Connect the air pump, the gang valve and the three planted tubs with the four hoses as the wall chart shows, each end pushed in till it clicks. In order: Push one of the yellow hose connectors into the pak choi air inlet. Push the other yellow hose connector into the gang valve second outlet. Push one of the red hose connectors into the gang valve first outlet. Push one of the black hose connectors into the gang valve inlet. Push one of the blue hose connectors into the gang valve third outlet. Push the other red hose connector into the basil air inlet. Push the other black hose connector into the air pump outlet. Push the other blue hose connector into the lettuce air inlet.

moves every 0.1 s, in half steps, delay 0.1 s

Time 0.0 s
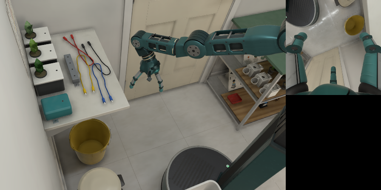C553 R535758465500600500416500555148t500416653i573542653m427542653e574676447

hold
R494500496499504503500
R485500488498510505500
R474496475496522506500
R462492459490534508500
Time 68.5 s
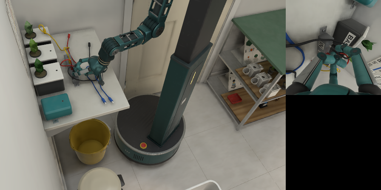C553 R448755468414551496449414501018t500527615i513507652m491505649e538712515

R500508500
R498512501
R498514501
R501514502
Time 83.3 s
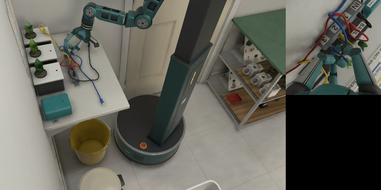C553 R434755501447548430475413459018t500527615i513507652m491505650e525710528

hold
R499510498
R499514498
R499514498
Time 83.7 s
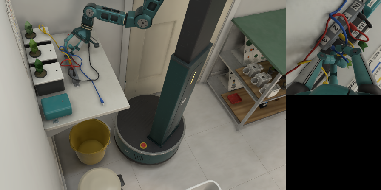C553 R434755501447548430475412459018t500527615i513507652m492505650e525710528

R500518500
R500518500
R499520498
R499520498
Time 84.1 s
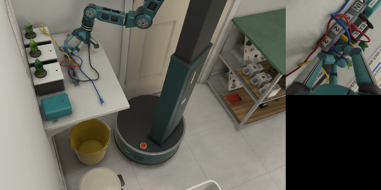C553 R434756501447547430475412459018t500527615i513508651m492505650e525710528

R499516498
R499516498
hold
hold
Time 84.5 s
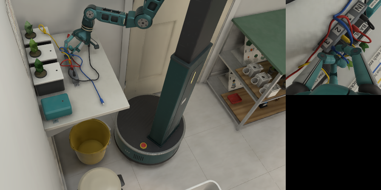C553 R434757501446547430476412459018t500527615i513508651m492505649e525710528

R499504498
R499494498
hold
hold
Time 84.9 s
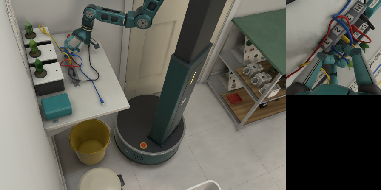C553 R434757501447548430474413459018t500527615i513508651m492505649e525710528

R499496498
hold
Rt500500498i501501499m499501498
Ri510506500m491505499
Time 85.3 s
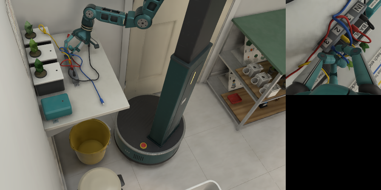C553 R434757501447549430474413459018t500527615i513508651m492505650e525710527

Ri509505498
Rt500500501i509505498m491505498
Ri502501501m491505502
Rt500500502i498499503m496502504
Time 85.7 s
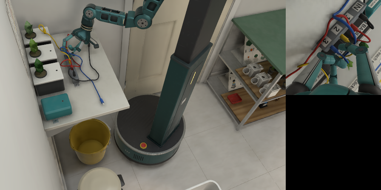C553 R433756501447548430475413459031t500527613i522513649m483510647e525710527

Rm499501504
Ri497498501m502499502
Rm502499501
hold
hold
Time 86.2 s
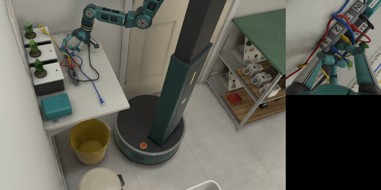C553 R433756501447548430474413459031t500527615i519511652m481511652e525710527

R505496507
R510494516
R518488525
R525480534
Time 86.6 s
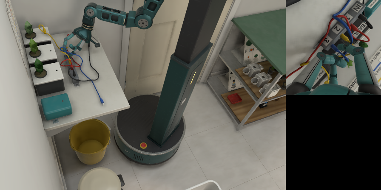C553 R435755503447548430474413459030t500527615i519511652m482511652e526710528

R529470538501500502500
R529460538503500503500
R522448532512498509500
R513440523521496518500
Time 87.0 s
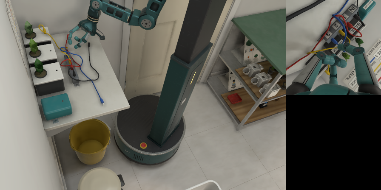C553 R441748512446549432476413457031t500527615i519511652m481511652e531711529

R502432518533494526500
R494426519541494530500
R487430524546498528500
R482438532550502527500
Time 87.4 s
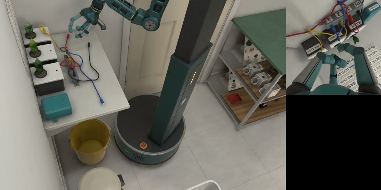C553 R441733517438555443494425434031t500527615i519511652m481511652e536712528

R476452540554504519500
R471468544555506512500
R468488548556506503500
R469508550555508493500
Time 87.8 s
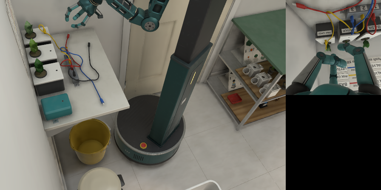C553 R435724527430564470500457410030t500527615i519511652m481511652e534712526

R470528545554508485500
R472544540551506477500
R476556534549504470500
R479564529547502464500
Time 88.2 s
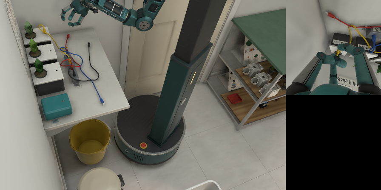C553 R429731537439579502493497400031t500527615i519511652m481511652e525710524

R482568521543498461500
R485568516538496459500
R488562509532496459500
R491556503527494458500
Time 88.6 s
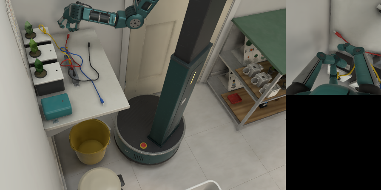C553 R426747542464589528499529404030t500527615i519511652m481511652e513705520

R494544502522494460500
R499532503517494466500
R503520501512496474500
R504510501507498485500
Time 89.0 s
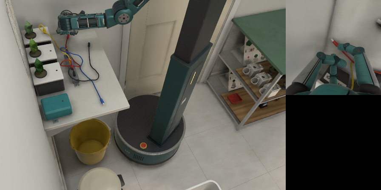C553 R425755543488590541513543411031t500527615i519511652m481511652e499697516

R503502501502500493500
R503502501499500498500
hold
R500500500
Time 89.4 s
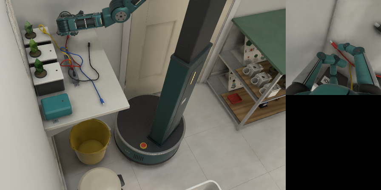C553 R426756543492590543516544411030t500527615i519511652m481511652e495694515

hold
hold
R495514510493500498500
R490526519489498498500
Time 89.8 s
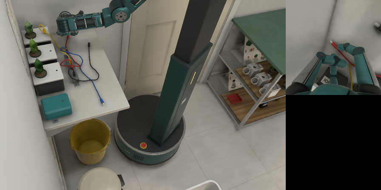C553 R426756543492590542516543411031t500527615i519511652m481511652e496694515

R489528517491498499500
R493526511496500499500
R498520505497500499500
R501516502
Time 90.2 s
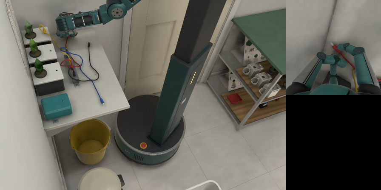C553 R424762547494593537517538409031t500527615i519511652m481511652e492691517

R500512500
R500510500
hold
Ri500500502m498501502
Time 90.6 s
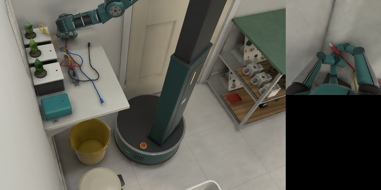C553 R424764546493593537517538409029t500527615i518511652m482510652e489689517

Ri501501502
Ri502501503m497502503
Ri491495501m508495501
Ri481489489m519489489
Ri483490489m518490489
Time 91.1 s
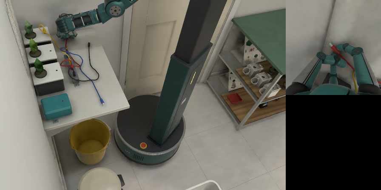C553 R424764546493593537517537409027t500527615i517510653m483510653e489688517

Ri489495492m512495492
Ri490495494m510496494
Ri490495495m510496495
Rm510496494
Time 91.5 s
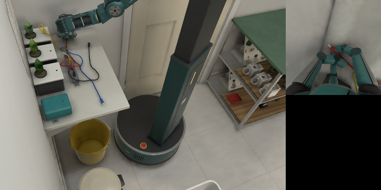C553 R424765546494593537517537409020t500527615i512507650m488507650e489688517

Rm510496494
hold
hold
Ri483490489m517490489
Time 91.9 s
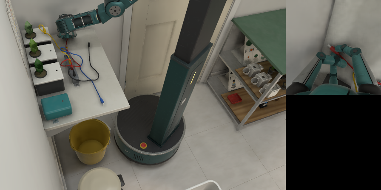C553 R424765546494593537517537409020t500527615i512507651m488507650e489688517

Ri482490488m518490488
hold
hold
hold
hold
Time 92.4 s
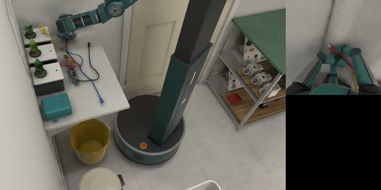C553 R424765546494593537517537409019t500527615i511507650m488507650e489688517

hold
hold
hold
R500494500
R500486500499500503500
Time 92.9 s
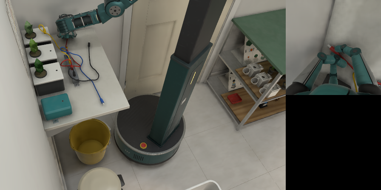C553 R424765546494593537517537409019t500527615i511507650m488507650e489688517

R499484498498500507500
R506482498497502514500
R511484496494506524500
R519486495491508533500
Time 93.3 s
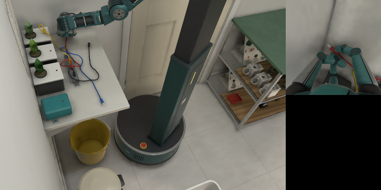C553 R424761546488593535514537408019t500527615i511507650m488507650e495694518

R529486492488510543500
R538484486483512547500
R543480482479516548500
R546476479475518549500
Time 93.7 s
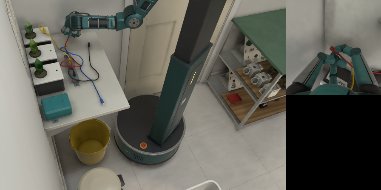C553 R429758544464589528497529404019t500527615i511507650m488507650e515706520

R547476472473520548500
R548476468470520545500
R546474462466520542500
R544472456464520541500
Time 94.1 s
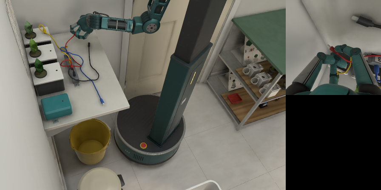C553 R439752538437575518476504403019t500527615i511507650m488507650e536712523

R543470448460520538500
R542468440458520536500
R539468433455518533500
R537468425453516530500
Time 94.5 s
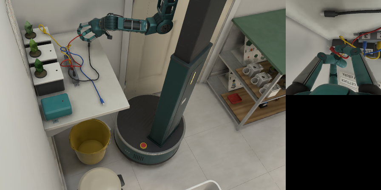C553 R448745526419558509466467412019t500527615i511507650m488507650e551713526

R534468418450516527500
R532470412449514523500
R527472405448512521500
R519474400445514518500
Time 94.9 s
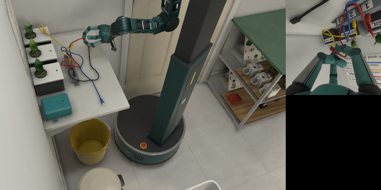C553 R456738509409542502467431436019t500527615i511507650m488507650e558713531

R504478394445516512500
R489482393446516509500
R472484393451518505500
R454488397458520500500
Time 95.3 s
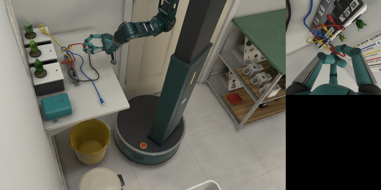C553 R458732486405532499469409473019t500527615i511507650m488507650e552713528

R437496408470518498500
R427502422484516497500
R424506442496510495500
R428508460502506493500
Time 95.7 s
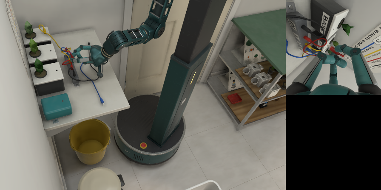C553 R446731466406533506467406500019t500527615i511507650m488507650e537711511

R442510474505504492500
R457508486506504494500
R472506493505502496500
R483504495503500497500
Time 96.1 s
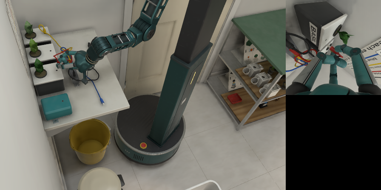C553 R432734460408537511462407498019t500527615i511507650m488507650e524706500

hold
R498500501
hold
hold
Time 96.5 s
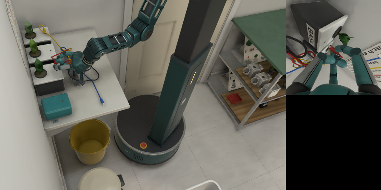C553 R430734459408538512461408497019t500527615i511507650m488507650e522704498

hold
R500508500503498508500
R500516500505498515500
R500516500
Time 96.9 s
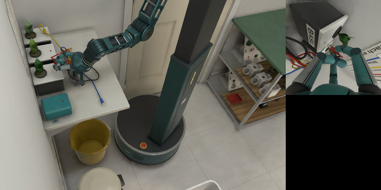C553 R430735459407535512465407496019t500527615i511507650m488507650e523705499

R500510500501500504500
R500508500
R500510500
R500510500
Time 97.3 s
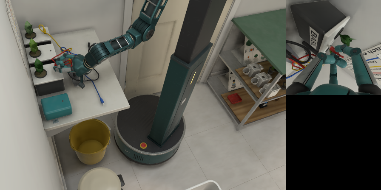C553 R430738459406531512468406495019t500527615i511507650m488507650e524705499

R498508501
hold
hold
hold
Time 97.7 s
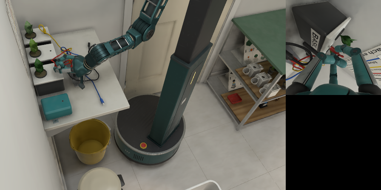C553 R430738459406531512468405495019t500527615i511507650m488507650e524705499

hold
hold
hold
hold
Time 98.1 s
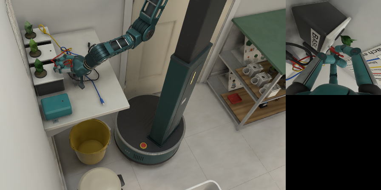C553 R430739459406531512468405495019t500527615i511507650m488507650e524705499

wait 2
R500510500
R498514501
R499514503
R499516503
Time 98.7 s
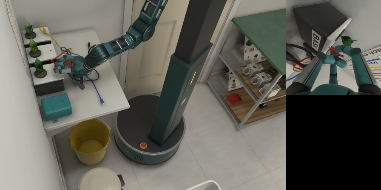C553 R430739459406531512468405495019t500527615i511507650m488507650e524705499

R499518503
R499518503
R498518501
R498516501
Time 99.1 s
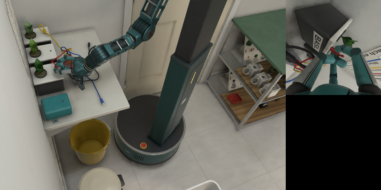C553 R430741459406531512469405495019t500527615i511507650m488507650e524705499

R499516503
R499516503
hold
hold
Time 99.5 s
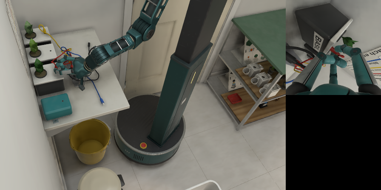C553 R430741459405530512469405495019t500527615i511507650m488507650e524705499

R499504503
R499496503
R498496501
R498496501
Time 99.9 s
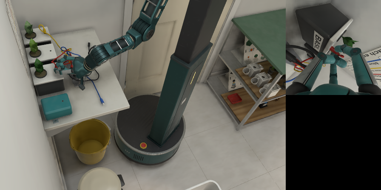C553 R430741459406532512468406495019t500527615i511507650m488507649e524705499

hold
hold
Ri509505498m491505498
hold
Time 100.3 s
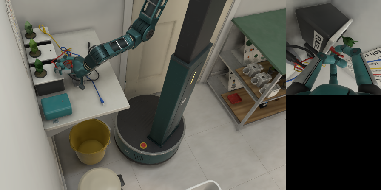C553 R430740459406532512467406495019t500527615i512507650m488507649e524705499

Ri509505498m491505498
Ri509505501m491505501
Ri502501503m498501503
Ri499499504m502499504
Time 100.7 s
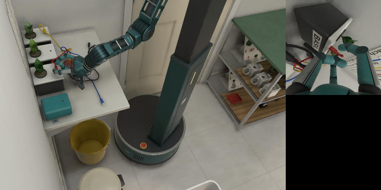C553 R430740459406531512468405495035t500527615i522513648m478513648e524705499

hold
Ri497498502m503498503
hold
Rm501500501
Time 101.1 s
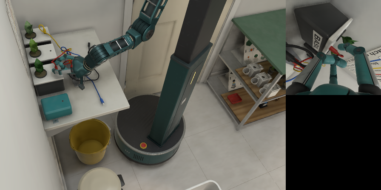C553 R430740459406532512468406495031t500527615i520511652m481511652e524705499

hold
hold
R508498499
R518494496
R530486495
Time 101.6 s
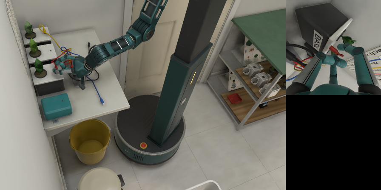C553 R431740459406532512468406495030t500527615i519511653m481511653e524706499

R543478495
R549470495503498501500
R547460496503496503500
R538448505508488505500
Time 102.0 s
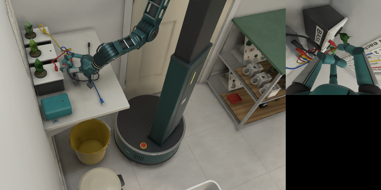C553 R440734458406531511468405493030t500527615i519511653m481511653e529707501

R526440518518480508500
R516436539528474513500
R512438557539470514500
R513450572546470509500
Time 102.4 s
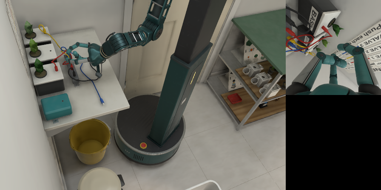C553 R446721463403523499478406473030t500527615i519511653m481511653e535710508

R515464582550474503500
R513480589554480497500
R514492591555484493500
R513504589555488488500
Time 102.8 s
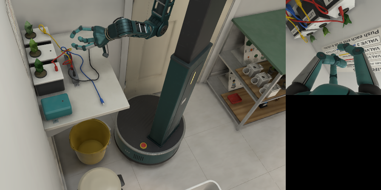C553 R449714481404526489487424437030t500527615i519511653m481511653e543713518

R512514587555492482500
R513524583553494477500
R511532579551496471500
R509538571549498465500
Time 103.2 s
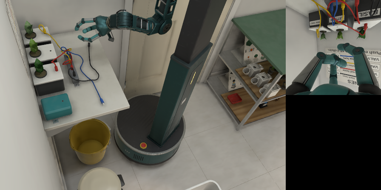C553 R452718501410543496484458411030t500527615i519511653m481511653e548713524

R509544565546498462500
R508550559543500461500
R506556553542500457500
R503558544539498454500
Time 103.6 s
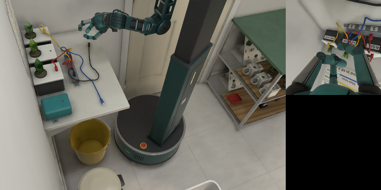C553 R454729515426565514479496402030t500527615i519511653m481511653e546713523

R503558537536498453500
R503560531534500452500
R500560523531500450500
R497558516530498449500
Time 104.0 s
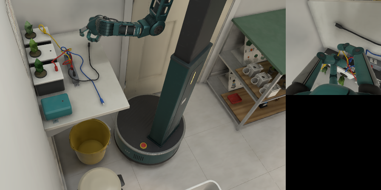C553 R455743524453582533485529406030t500527615i519511653m481511653e539712519

R497554510528496449500
R498546507525498453500
R499538504520498456500
R501524502514498469500
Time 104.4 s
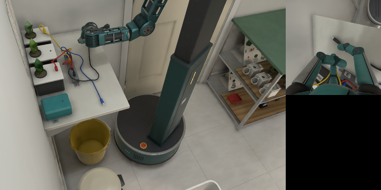C553 R456754526483585550502551414030t500527615i519511653m481511653e526709513

R501512502508498482500
R503506501503500490500
R503502501501500497500
hold
